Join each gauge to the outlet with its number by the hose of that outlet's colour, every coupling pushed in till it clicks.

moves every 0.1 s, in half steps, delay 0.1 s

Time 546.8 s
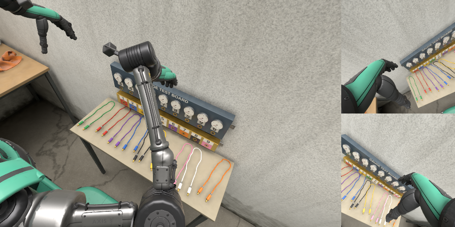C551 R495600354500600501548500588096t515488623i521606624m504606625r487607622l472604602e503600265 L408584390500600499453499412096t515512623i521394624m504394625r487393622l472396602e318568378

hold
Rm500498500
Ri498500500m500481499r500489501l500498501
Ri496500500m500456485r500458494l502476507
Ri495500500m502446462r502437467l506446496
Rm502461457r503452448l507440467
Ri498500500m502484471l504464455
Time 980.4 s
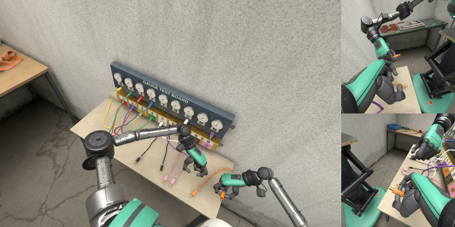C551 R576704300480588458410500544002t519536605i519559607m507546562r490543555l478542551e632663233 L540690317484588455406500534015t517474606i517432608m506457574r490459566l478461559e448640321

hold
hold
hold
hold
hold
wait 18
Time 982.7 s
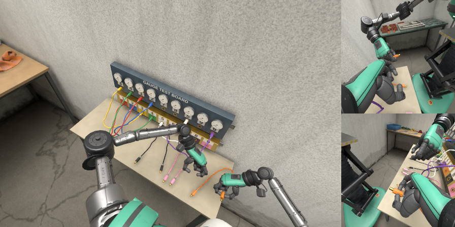C551 R576704300480588458410500544002t519535605i519559607m507546562r490543555l478542551e632662233 L540690317484588455406500534015t517474606i517432608m506457574r490459566l478461559e448640321

hold
hold
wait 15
R516498499 L501516492500506500500
R532496497500500502500 L505534484500512500500
R540494497 L512554475500520500500
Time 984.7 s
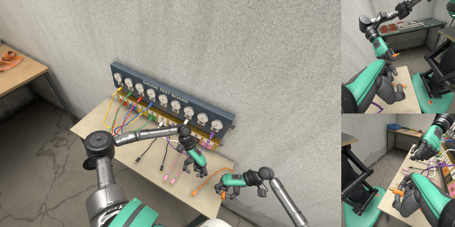C551 R579703300480588458410500544002t519535605i519559607m507546562r490543555l478542551e632662232 L541693316483588456407501537015t517474606i517432608m506457574r490459566l478461559e450642321

R536494497 L519566468502526500500e541522513
R522496498 L525580466502530500500e559528515
L531586465500534502500
L536584469500532502500
L536576477502530500500
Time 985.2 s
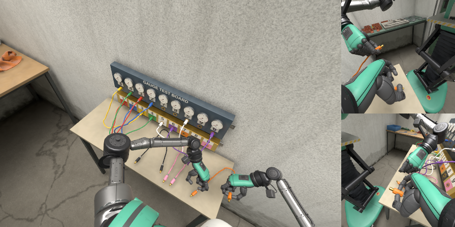C551 R583703299479588458410500544002t519535605i519559607m507546562r490543555l478542551e633661230 L548715308470588463422500562015t517474606i517432608m506457574r490459566l478461559e465650324

R500500500 L533564483502524498500
L527554490500518500500
L522544496500512500500
L516534501
L508520501
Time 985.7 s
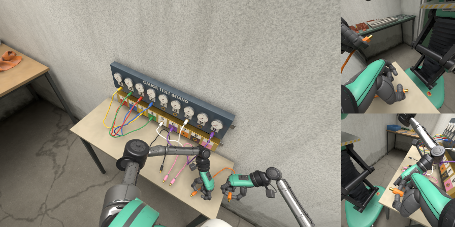C551 R584703299479588458410500544002t519535605i519559607m507546562r490543555l478542551e633661230 L554726306466588467430500572015t517474606i517432608m506457574r490459566l478461559e479658323

hold
hold
hold
hold
hold
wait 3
